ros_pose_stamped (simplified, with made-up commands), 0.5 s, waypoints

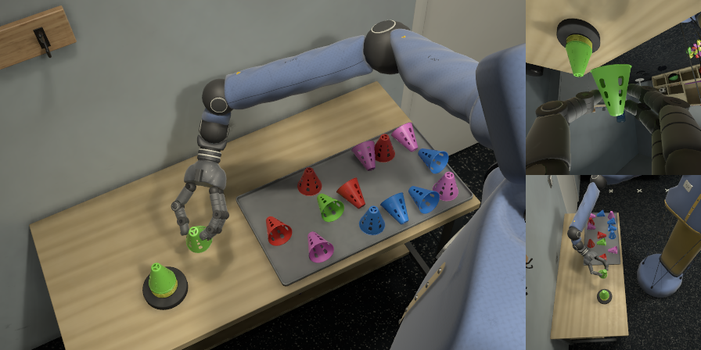R 770 -47 206, -30 79 -53, -95 -28 11, 38, tips 0 -31 176, 15 31 178, -15 29 178. Base. Camera 56 487 1570, 39 -45 -80, -82 -57 -8
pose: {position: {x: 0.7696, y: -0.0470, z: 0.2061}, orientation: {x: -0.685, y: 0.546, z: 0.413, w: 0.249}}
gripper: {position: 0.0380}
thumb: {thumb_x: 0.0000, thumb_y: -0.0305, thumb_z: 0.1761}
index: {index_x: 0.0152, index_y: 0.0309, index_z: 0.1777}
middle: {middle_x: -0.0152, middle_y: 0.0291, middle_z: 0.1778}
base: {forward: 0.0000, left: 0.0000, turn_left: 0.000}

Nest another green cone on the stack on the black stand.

pose: {position: {x: 0.8305, y: 0.0590, z: 0.1903}, orientation: {x: -0.586, y: 0.552, z: 0.507, w: 0.309}}
gripper: {position: 0.0231}
thumb: {thumb_x: 0.0000, thumb_y: -0.0230, thumb_z: 0.1738}
index: {index_x: 0.0152, index_y: 0.0231, index_z: 0.1758}
middle: {middle_x: -0.0152, middle_y: 0.0233, middle_z: 0.1766}
